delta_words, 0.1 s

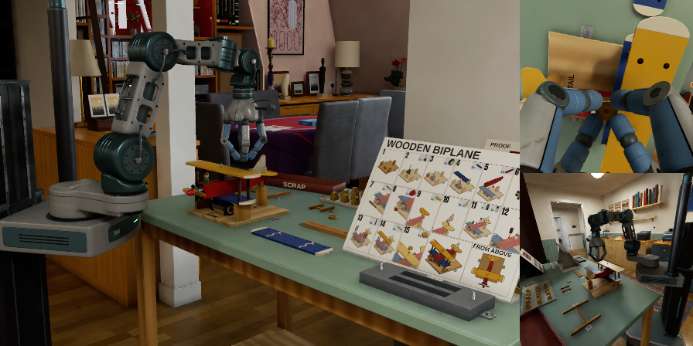R -45 283 1678, 1 100 0, -99 1 -12, 19, tips 0 -19 156, 19 0 157, 0 19 157, -19 0 157. Base. Camera 470, 0 20 98, 100 0 0

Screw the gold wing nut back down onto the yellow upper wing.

R left 38 up 20 away 2 ccw 9 tipleft 1 close 15t500507497i488500494m500488494r511500495 B500500500
